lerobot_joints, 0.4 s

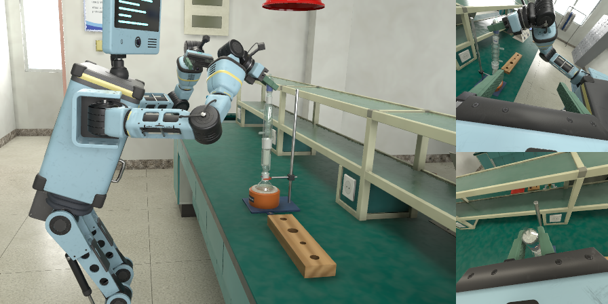R joints 107 24 -43 93 -135 94 36, 639 -143 469, 81 17 -56, 20 -98 -1, 25. L joints 99 33 -26 111 107 -79 8, 415 76 515, 12 -92 -38, -97 -19 15, 110. Torso joints 456. Base. Camera 173 -1636 592, 20 95 -24, 98 -19 3
{"right_j1.pos": 106.8, "right_j2.pos": 23.6, "right_j3.pos": -42.9, "right_j4.pos": 93.4, "right_j5.pos": -134.9, "right_j6.pos": 94.1, "right_j7.pos": 36.4, "right_grip.pos": 23, "left_j1.pos": 99.0, "left_j2.pos": 32.9, "left_j3.pos": -26.2, "left_j4.pos": 110.9, "left_j5.pos": 106.7, "left_j6.pos": -78.8, "left_j7.pos": 8.1, "left_grip.pos": 100, "t1.pos": 455.6, "forward.pos": 0.0, "left.pos": 0.0, "turn_left.pos": 0.0}

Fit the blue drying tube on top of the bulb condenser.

{"right_j1.pos": 106.8, "right_j2.pos": 23.6, "right_j3.pos": -42.9, "right_j4.pos": 93.4, "right_j5.pos": -135.0, "right_j6.pos": 94.1, "right_j7.pos": 36.4, "right_grip.pos": 44, "left_j1.pos": 99.0, "left_j2.pos": 32.8, "left_j3.pos": -26.2, "left_j4.pos": 110.9, "left_j5.pos": 106.7, "left_j6.pos": -78.8, "left_j7.pos": 8.0, "left_grip.pos": 100, "t1.pos": 455.6, "forward.pos": -0.1, "left.pos": 0.0, "turn_left.pos": 0.0}
